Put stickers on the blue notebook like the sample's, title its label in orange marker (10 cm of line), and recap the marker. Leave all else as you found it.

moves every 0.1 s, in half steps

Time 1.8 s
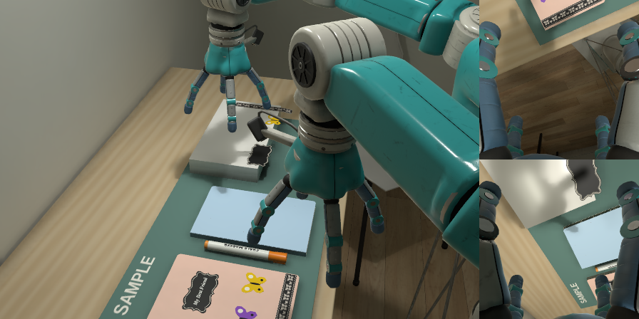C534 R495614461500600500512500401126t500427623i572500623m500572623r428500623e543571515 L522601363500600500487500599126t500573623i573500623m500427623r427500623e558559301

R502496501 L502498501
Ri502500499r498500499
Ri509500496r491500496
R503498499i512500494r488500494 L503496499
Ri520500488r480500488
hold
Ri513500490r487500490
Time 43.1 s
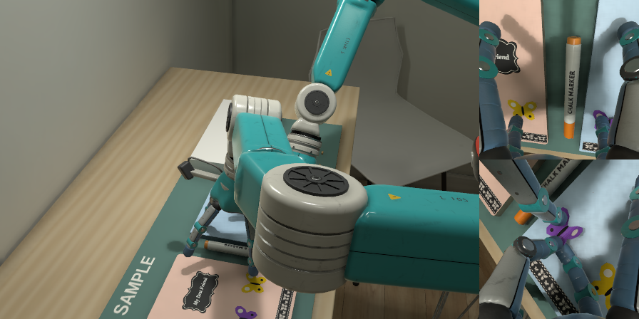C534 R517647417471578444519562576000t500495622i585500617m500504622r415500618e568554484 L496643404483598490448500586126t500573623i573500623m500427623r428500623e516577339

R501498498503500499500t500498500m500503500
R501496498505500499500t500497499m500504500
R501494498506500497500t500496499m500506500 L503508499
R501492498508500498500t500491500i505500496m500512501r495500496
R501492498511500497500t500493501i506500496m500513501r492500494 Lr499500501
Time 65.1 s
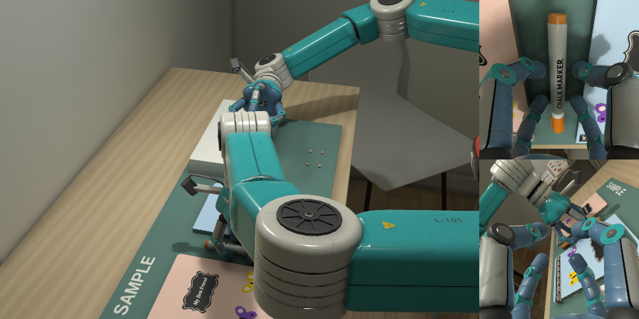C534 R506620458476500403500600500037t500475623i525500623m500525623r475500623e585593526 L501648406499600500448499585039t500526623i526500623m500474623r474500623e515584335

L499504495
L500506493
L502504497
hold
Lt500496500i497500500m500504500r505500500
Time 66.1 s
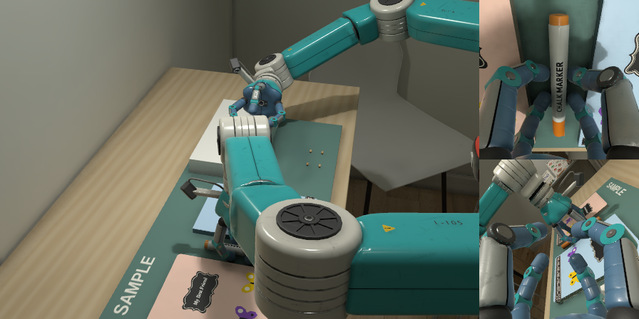C534 R506620458476500403500600500037t500475623i525500623m500525623r475500623e585593526 L501650405499600500448499585025t500519623i521500623m500480623r479500623e515585334

Lt500495500i496500500m500505500r505500500
Lt500499500i498500500m500505500r505500500
L500500500502502501500i501500500m500501500r506500500
Lt500486493i481500491m500520490r519500490
Lt500473483i465500476m500535474r533500475
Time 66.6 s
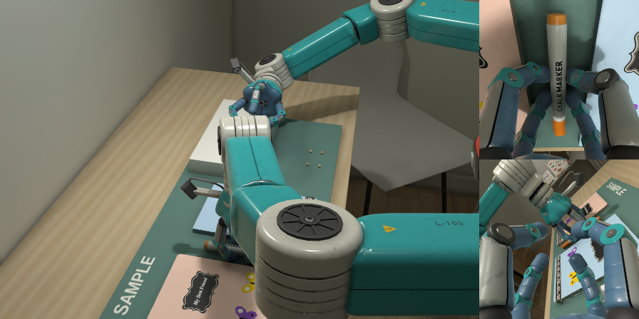C534 R506620458476500403500600500037t500475623i525500623m500525623r475500623e585593526 L501650405499600501449499586019t500515623i518500623m500483623r484500623e515585334

Lt500467473i457500460m500543458r541500458
Lt500469474i459500461m500542460r540500460
Li460500463m500541462r539500463
Lt500471476
hold
hold
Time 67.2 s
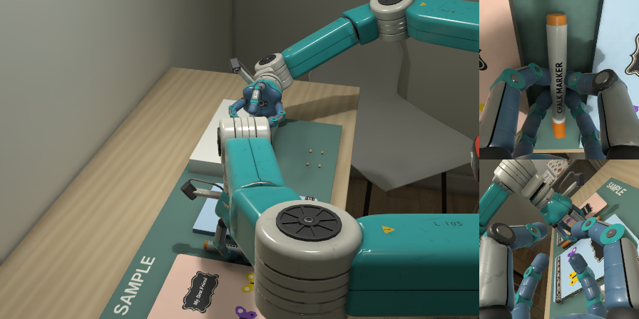C534 R506620458476500403500600500037t500475623i525500623m500525623r475500623e585593526 L501650405498600501449498586016t500513622i517500622m500484622r486500622e515585334

L500482500
L500466500500498500500
L501462503502492501500
L501466505503486502500e501480498
Re495494497 L501472510507478504500e502480497
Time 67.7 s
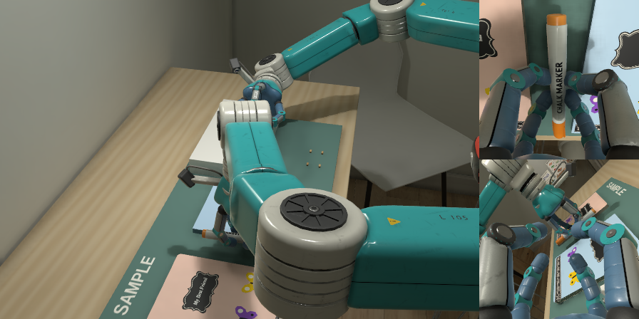C534 R506621458476500403500600500037t500475623i525500623m500525623r475500623e585593526 L500643406498600502444497583016t500513622i517500622m500484622r486500622e515581334

L502476513510470506500
L499478513512464507500
L499478513512464507500
L501478514512464507500
L501478514512464507500
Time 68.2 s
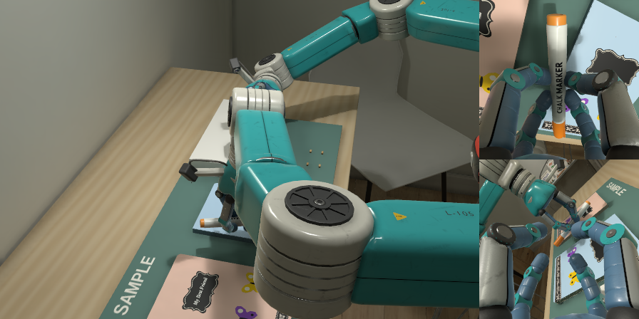C534 R506620458476500403500600500036t500475623i525500623m500525623r475500623e584592526 L500637410488599512420484557016t500513622i517500622m500484622r486500622e516578332

L501480514512466507500
L499478513512466507500
L501478514512464507500
L501478514510464506500
L501480514510466506500
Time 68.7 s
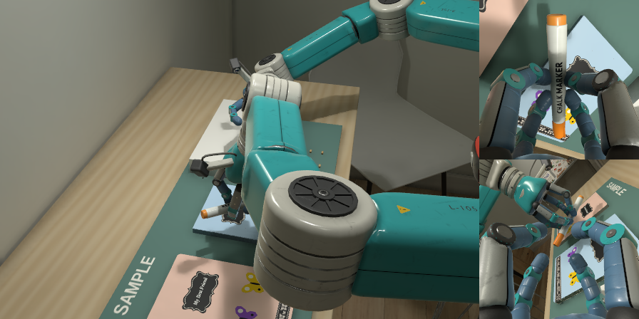C534 R506620458476500403500600500036t500475623i525500623m500525623r475500623e584592526 L499633414479596516408475529016t500513622i517500622m500484622r486500622e516576333

L500480516512466507500
L500478516512464507500
R501496498 L501478514512464507500
R499498490 L501478514512464507500
R498498480 L501480514510464506500m501540463
